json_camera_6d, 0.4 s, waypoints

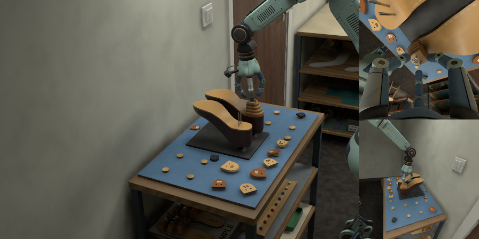R 275 -94 1851, 17 90 41, 8 -42 90, 42, tips 0 -29 146, 25 14 146, -25 14 146. Base. Camera 1001, -7 -88 -47
{"arm": {"position": [0.275, -0.094, 1.851], "rotation": [-0.982, 0.124, 0.143, 0.078, -0.424, 0.902], "gripper": 0.042, "thumb": [0.000, -0.029, 0.146], "index": [0.025, 0.014, 0.146], "middle": [-0.025, 0.014, 0.146]}, "base": [0.000, 0.000, 0.000]}

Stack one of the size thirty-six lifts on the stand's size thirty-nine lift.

{"arm": {"position": [0.221, -0.147, 1.895], "rotation": [-0.867, -0.110, 0.486, 0.481, -0.436, 0.761], "gripper": 0.042, "thumb": [0.000, -0.029, 0.147], "index": [0.025, 0.014, 0.147], "middle": [-0.025, 0.014, 0.146]}, "base": [0.000, 0.000, 0.000]}
